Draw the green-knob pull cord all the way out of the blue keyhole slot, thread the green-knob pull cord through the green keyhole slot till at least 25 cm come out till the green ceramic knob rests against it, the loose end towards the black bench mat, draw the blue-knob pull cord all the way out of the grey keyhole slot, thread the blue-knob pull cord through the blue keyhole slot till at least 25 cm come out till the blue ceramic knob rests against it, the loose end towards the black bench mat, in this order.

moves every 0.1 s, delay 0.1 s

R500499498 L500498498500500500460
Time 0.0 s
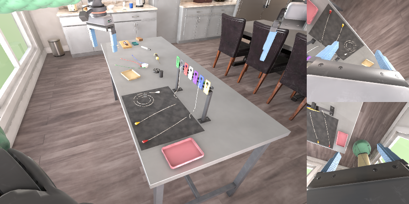C538 R585546346500600500584500446110e669519256 L446565426500600500416500554110e349516345

L495500496500501501460
L487504492499503501460
L480507489498505502460
L476508488498506503460
L474508487498507503460
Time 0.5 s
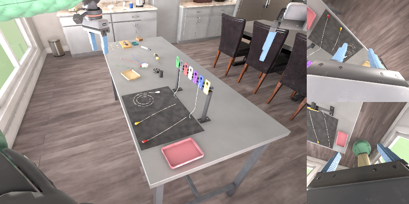C538 R585546346500600500584500446110e669519256 L440567424498600498419499559051e345523343

L476509486498506503478
L482506489498504503500e496540504
L488503492498503502500e501531506
L492502493e502521505
L494502493499501502500
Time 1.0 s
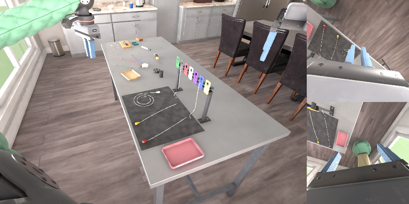C538 R586546346500600500584500446110e669519256 L432571420494600496425498566018e341551345

L494500493500502502500e495459490
L493501492500502501500e493461488
L488499492500501501500e494475489
R501498497 L489501493500502501500e497504497
L491503495500502500500e499512501
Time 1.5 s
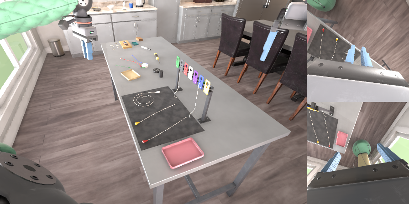C538 R585546346500600500584500446110e669519256 L428572418491599494427497568018e338540340

L493502497500502500500e500509502
L494502496499502501500e501506503
L495501495e501503502
L495500495500501500500e500504501
R500498496 L494500494500502501500
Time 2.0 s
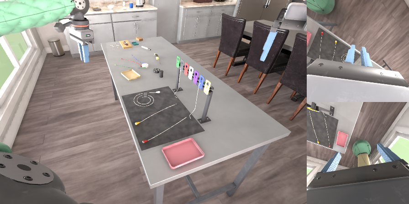C538 R586546346500600500584500446110e669519255 L425574417490599494429497570018e337536336

L493500494
L492505492498504502500
L492510488497509504500
L497510489497509504500
R501499499 L504504494498505502500
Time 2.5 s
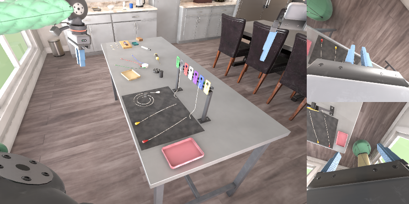C538 R586546347500600500584500446110e669519256 L421578413485599492436497577018e336531332

L508500498
L508499499500501500500
L508498499500501501500
L508498498
L509499498500501500500
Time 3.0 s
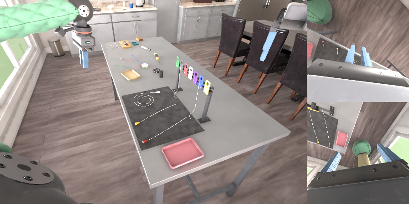C538 R586546347500600500584500446110e669519256 L424579413484598491439497579018e337537336

L509498498500501500500
L508499498
L506500499
L507500498500501501500
L508499498e512537519
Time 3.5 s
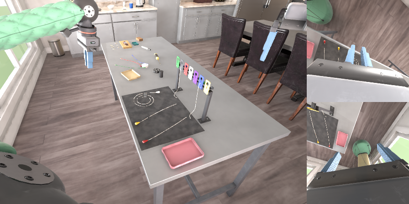C538 R586546347500600500584500446110e669519256 L429579413483598491440497580018e339546342

Re497501505 L506499499500501500500e510526515
L504498498e508518511
L504497498e508514511
Re497500505 L505497498e508509511
L504499498e507508510
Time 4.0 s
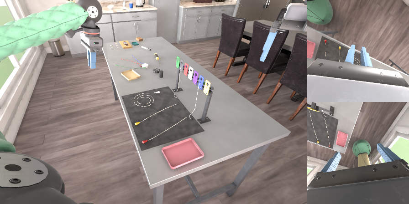C538 R586546346500600500584500446110e669519255 L432580413483598491441497581018e342554345

Re497502506 L504497499e508506510
Re498505506 L504497499e507504510
L503498499500501501500e507504509
L504497499e507503509
Re497501505 L504498498500500500500e506501508
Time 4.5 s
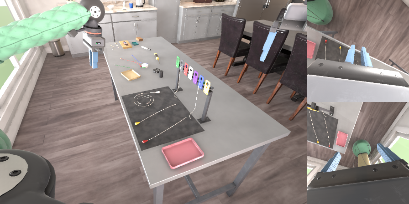C538 R586546346500600500584500446110e669520256 L434580414482598491442497581018e343555347

L504499498
L504497498
L504497499
L504499499
L504498499
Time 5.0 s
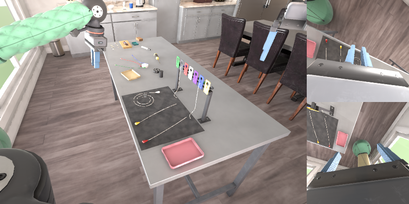C538 R586546346500600500584500446110e669519255 L436579414482598491441497581018e344555349

L503498498e507500508
L503498498500501500500e506499507
Re498505506 L504498498e506500508
L504499499e507502508
L504496499500500500500e507502509
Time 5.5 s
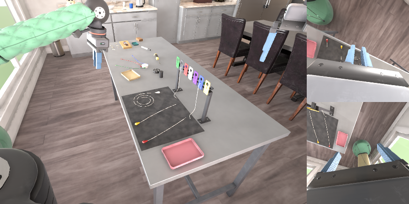C538 R586546346500600500584500446110e669519256 L438580414482598491442497582018e345555350

L504497499e508500508
L504499498e507501507
L504498498e507501507
L504497499e507501508
L504498499e507501508
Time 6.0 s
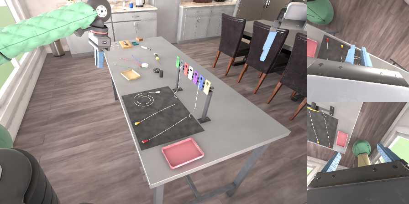C538 R585546346500600500584500446110e669519256 L440579414482598491442497582018e346554351

L504499499e508501508
L504499498e507501508
L503498498500501501500e508500507
L503498499e507500507
L504497499500500500500e506500507
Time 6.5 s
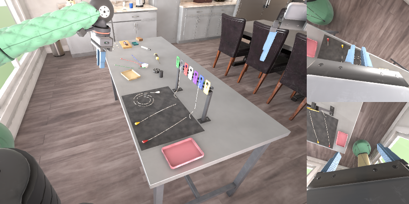C538 R585546346500600500584500446110e669519256 L442579414481598490443497582018e348554353

L514498499e514500514
L534497502499502501500e527496528
L550498504499504502500e540494539
L556498505499504502500e543494540
R501500498 L555498504499503501500e546493538
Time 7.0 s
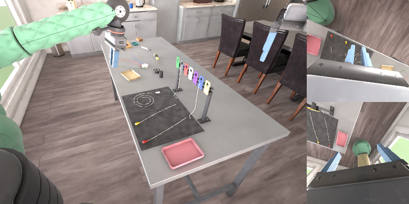C538 R586546347500600500584500446110e669519256 L458579416479597490446497584018e358552363

L552497504499503501500e544493534
L552497503499504501500e547493533
R498497497 L553498503499504501500e550485531
L553498503499503501500e550475527
L554497503499503501500e551465523
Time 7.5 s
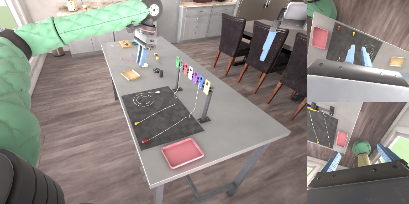C538 R585546346500600500584500446110e668519255 L487579419476596489452498587018e381546380

L555497504500504501500e554461520
L554497504500504501500e557465518
L554497504499503501500e559466515
R500499498 L553497505499503501500e561475514
R500499498 L553497505500503501500e562488514
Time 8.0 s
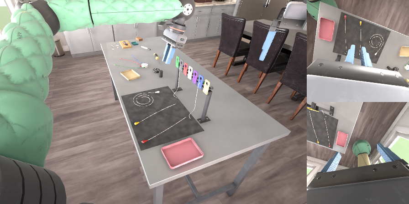C538 R585546346500600500584500446110e668519256 L516579422472595488457499590018e407526389

L553499504500503501500e563496513
L554499504499504501500e566498511
L554499504499504501500e567488505
L554501505499503501500e568489502
R500498497 L551505507500502501500e566502502
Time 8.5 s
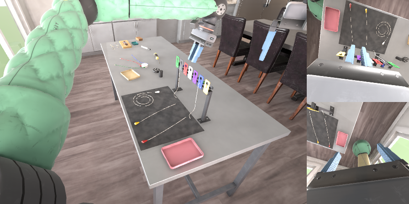C538 R584546346500600500584500446110e668519255 L546579425469594488463500593018e438519393

L548514509e562513502
L543523511501501500500e559518501
L531528510
L517531506
L503530501
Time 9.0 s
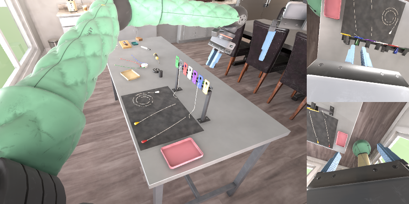C538 R584546346500600500584500446110e667518256 L568590431467594488465500594018e464522394

L493529497e506518503
L490525496
L491521496
L495514497
L498506498
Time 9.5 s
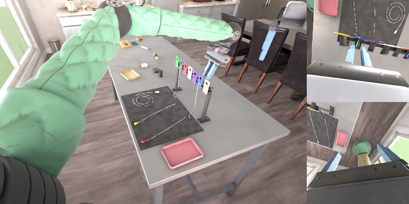C538 R584546346500600500584500446110e667518255 L565605430468594488465499594018e464529396

hold
hold
hold
L499498499
hold
L499497499
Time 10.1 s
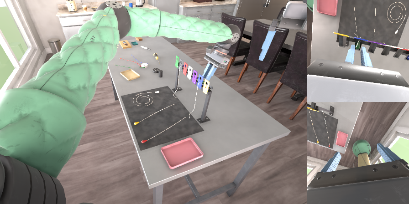C538 R584546346500600500584500446110e667518256 L565605430468594488465499594018e463530396

L499497498
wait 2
L499498499
L498499499
L498502498
L497503498
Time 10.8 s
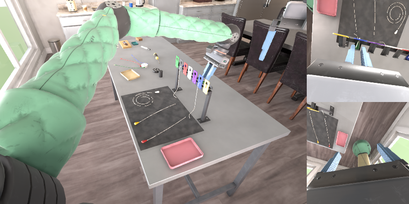C538 R584546346500600500584500446110e667518255 L564605430468594488465499594018e463530396

L497503498
L498503498
L498503498
L498503498
L498503498
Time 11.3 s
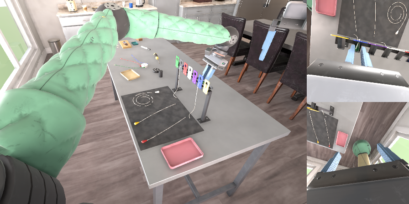C538 R584546346500600500584500446110e667518255 L563608430468594488465499594018e462531396

L499503498
L499503498
L499503498
L499502499
L499502499
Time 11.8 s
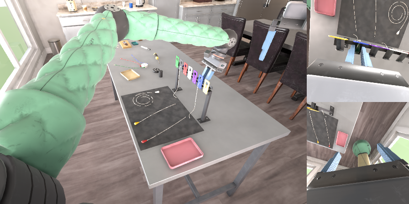C538 R584546346500600500584500446110e667518255 L563610429468594488465499594018e461532396

L499498498
hold
L500499499
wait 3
L500498499500500500495
hold
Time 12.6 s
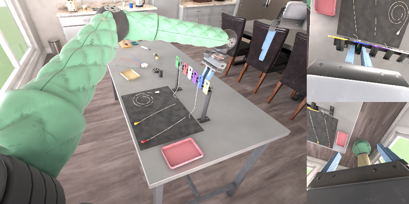C538 R584546346500600500584500446110e667518256 L563610429468594488465500594018e461533397

hold
L499498498500501500496
hold
L499498499500500500496
hold
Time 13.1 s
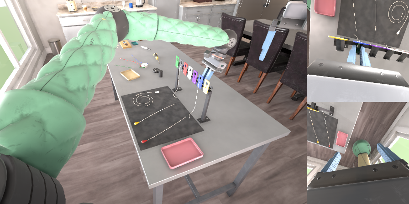C538 R584546346500600500584500446110e667518255 L563610429467594488466500594012e461533396

L500499499500500500504
hold
hold
hold
hold
hold
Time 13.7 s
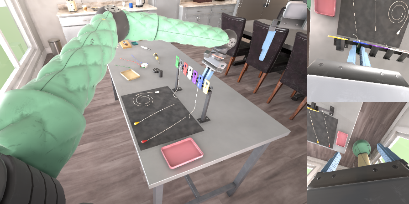C538 R584546346500600500584500446110e667518256 L563610429467594488466500594012e461533397

L499493499
L500487499
L505481500
L510478502500500499500
L512474502500503498500
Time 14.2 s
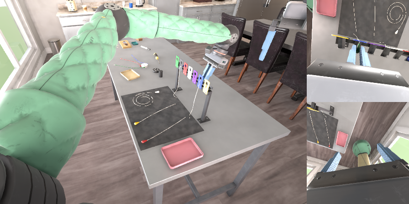C538 R584546346500600500584500446110e667518255 L564605430468594488466500594012e462531396

L510471502500507497500e516494497
L505469500499512496500e509491497
L500469497499515494500e500491498
L497471496499515493500
L497470497498516493500
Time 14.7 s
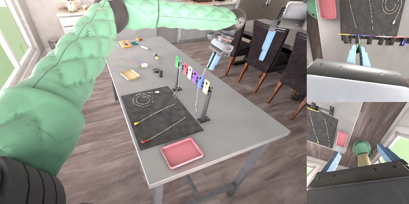C538 R584546346500600500584500446110e667518255 L567590430474596493485503599012e461525395

L498472497498516494500
L499472498498516494500
L499472497498516494500e498496499
L499472496499516494500e498495499
L498472495499516493500e496496499
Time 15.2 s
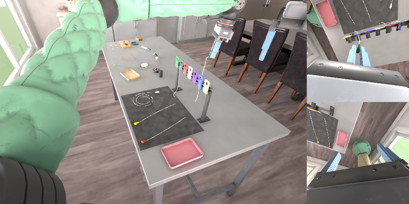C538 R584546346500600500584500446110e667519255 L567575429484599496516507598012e454520394

L498472496498516493500e498500500
L498471496498516494500e500501500
L499472496498516494500
L499473496499516494500
L499472496499516494500
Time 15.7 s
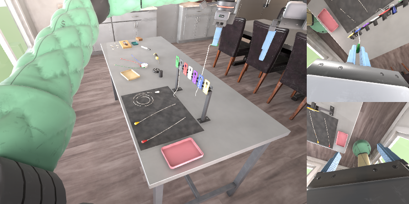C538 R584546346500600500584500446110e667518256 L566560428495600496546506589012e448517394

R500499498 L498470495498516493500e501498500
L499470495498515493500e502497499
L500468495498515494500
L501470497498515495500
L504471498498514496500
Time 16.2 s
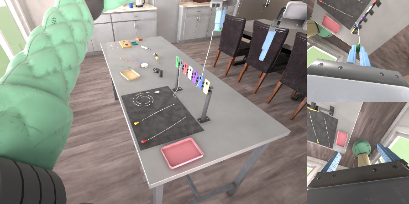C538 R584546346500600500584500446110e667519256 L566544427505600493571502571012e444515393

L506474499498511497500
L507474502498510497500e522495499
L506475506498510498500
L503478510498508499500
L501483515498506499500
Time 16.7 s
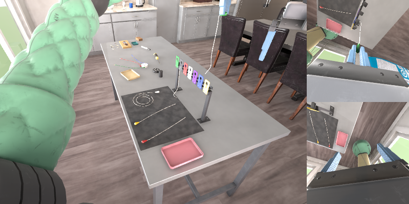C538 R584546346500600500584500446110e667519256 L568531429508599487584500554012e449511392

L497490521
L493497526501501499500
L489500532e516503500
L487500536
L486499540502500500500
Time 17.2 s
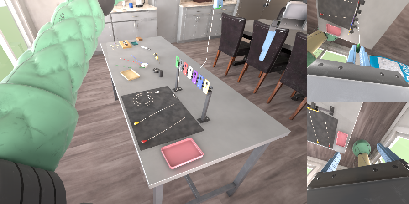C538 R584546346500600500584500446110e667519255 L565528444509598485586499550012e454511391

L485500543503499499500
L483500544504499499500e525504499
L482500544505499499500e527502498
L483500541505499498500e528503498
L484500536505500498500
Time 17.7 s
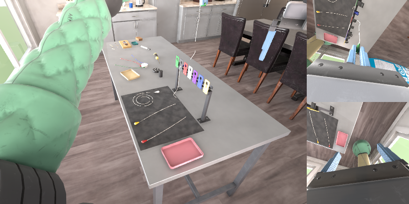C538 R584546346500600500584500446110e667518255 L557529467511599489586496551012e459512391

L485500531504500499500
L487500525504499499500
L490500519504499499500
L492499514
L495499508502500500500
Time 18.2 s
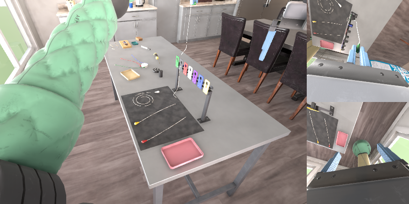C538 R584546346500600500584500446110e667518255 L550530485514599496585490551012e465512391

L497499503
hold
L500499497
hold
hold
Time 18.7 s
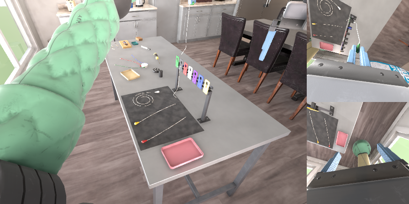C538 R584546346500600500584500446110e667518255 L548530487514599497585489551012e466513391

hold
hold
L500498496
L501498495
hold
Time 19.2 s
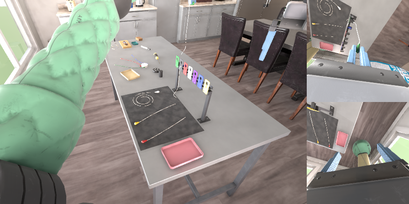C538 R584546346500600500584500446110e667518255 L549530487514599497585489551012e466513391

hold
hold
hold
hold
hold
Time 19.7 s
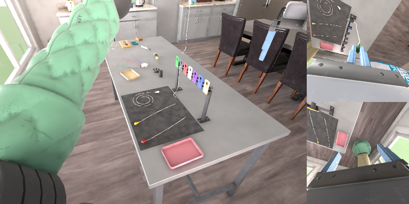C538 R584546346500600500584500446110e667518255 L549530487514599497585489551012e466513391

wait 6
L499499496
L499500496
L498502495
L497503494
L496503494
L496503494500500499500
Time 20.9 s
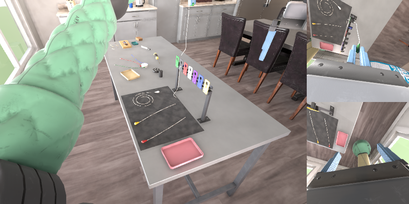C538 R584546346500600500584500446110e667518255 L548531486514599498585489551012e463513391

L495503494
L494503494
L495502493
L494502494e508503500
L494501495
